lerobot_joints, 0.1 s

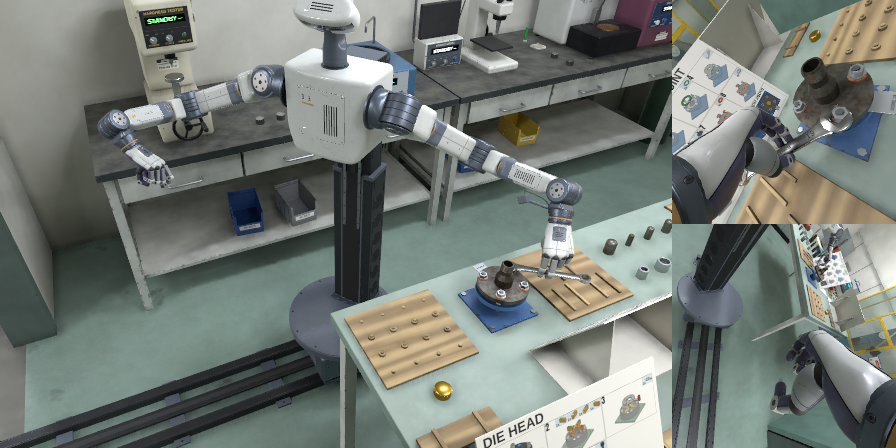R joints 17 65 -5 92 -74 99 76, 439 -421 993, 24 9 -97, -36 93 0, 22, tips 16 21 107, 17 72 108, 7 44 74, -10 40 66, -22 39 60. L joints -50 27 80 91 81 -73 -45, 92 701 906, 0 0 -100, -95 -30 0, 14, tips 15 -32 124, 24 -62 125, 5 -62 125, -10 -43 56, -22 -42 51. Torso joints 750. Base. Camera 1307 775 1906, -67 -41 -61, -52 85 -1
{"right_j1.pos": 17.0, "right_j2.pos": 65.4, "right_j3.pos": -4.7, "right_j4.pos": 92.1, "right_j5.pos": -73.9, "right_j6.pos": 99.5, "right_j7.pos": 76.3, "right_grip.pos": 23, "right_thumb_x.pos": 16.2, "right_thumb_y.pos": 21.1, "right_thumb_z.pos": 106.5, "right_index_x.pos": 16.6, "right_index_y.pos": 72.3, "right_index_z.pos": 107.7, "right_middle_x.pos": 6.5, "right_middle_y.pos": 43.7, "right_middle_z.pos": 74.1, "right_ring_x.pos": -9.9, "right_ring_y.pos": 40.1, "right_ring_z.pos": 66.1, "right_little_x.pos": -21.7, "right_little_y.pos": 38.6, "right_little_z.pos": 59.6, "left_j1.pos": -49.9, "left_j2.pos": 27.2, "left_j3.pos": 79.6, "left_j4.pos": 91.4, "left_j5.pos": 80.7, "left_j6.pos": -72.6, "left_j7.pos": -45.4, "left_grip.pos": 15, "left_thumb_x.pos": 14.9, "left_thumb_y.pos": -32.4, "left_thumb_z.pos": 124.5, "left_index_x.pos": 24.1, "left_index_y.pos": -61.8, "left_index_z.pos": 124.9, "left_middle_x.pos": 5.2, "left_middle_y.pos": -61.9, "left_middle_z.pos": 124.6, "left_ring_x.pos": -9.9, "left_ring_y.pos": -43.1, "left_ring_z.pos": 55.8, "left_little_x.pos": -21.7, "left_little_y.pos": -41.7, "left_little_z.pos": 50.5, "t1.pos": 750.0, "forward.pos": 0.0, "left.pos": 0.0, "turn_left.pos": 0.0}

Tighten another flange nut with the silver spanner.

{"right_j1.pos": 17.1, "right_j2.pos": 65.3, "right_j3.pos": -4.8, "right_j4.pos": 92.1, "right_j5.pos": -74.0, "right_j6.pos": 99.5, "right_j7.pos": 76.3, "right_grip.pos": 23, "right_thumb_x.pos": 16.2, "right_thumb_y.pos": 21.5, "right_thumb_z.pos": 107.0, "right_index_x.pos": 16.6, "right_index_y.pos": 72.9, "right_index_z.pos": 107.7, "right_middle_x.pos": 6.6, "right_middle_y.pos": 43.8, "right_middle_z.pos": 74.2, "right_ring_x.pos": -10.0, "right_ring_y.pos": 40.0, "right_ring_z.pos": 66.0, "right_little_x.pos": -21.4, "right_little_y.pos": 38.6, "right_little_z.pos": 59.5, "left_j1.pos": -49.5, "left_j2.pos": 29.5, "left_j3.pos": 79.0, "left_j4.pos": 88.7, "left_j5.pos": 83.1, "left_j6.pos": -74.4, "left_j7.pos": -50.4, "left_grip.pos": 0, "left_thumb_x.pos": 18.1, "left_thumb_y.pos": -55.0, "left_thumb_z.pos": 116.2, "left_index_x.pos": 22.7, "left_index_y.pos": -53.0, "left_index_z.pos": 121.9, "left_middle_x.pos": 5.0, "left_middle_y.pos": -52.3, "left_middle_z.pos": 120.3, "left_ring_x.pos": -10.0, "left_ring_y.pos": -43.3, "left_ring_z.pos": 55.7, "left_little_x.pos": -21.2, "left_little_y.pos": -41.3, "left_little_z.pos": 51.4, "t1.pos": 750.1, "forward.pos": -0.1, "left.pos": 0.0, "turn_left.pos": 0.0}
